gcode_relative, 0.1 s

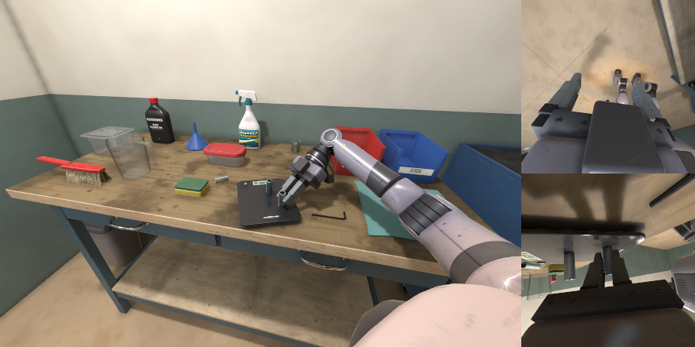R 492 -355 947, 2 75 -66, -100 2 -1, 18. L 484 369 1061, 0 0 -100, 0 -100 0, 94. Camera 135 -48 1290, 74 -46 -49, -53 -85 0

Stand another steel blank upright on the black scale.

T1 G91 G1 X0.0 Y0.0 Z0.0 A0.0 B0.0 C0.0 S47.9
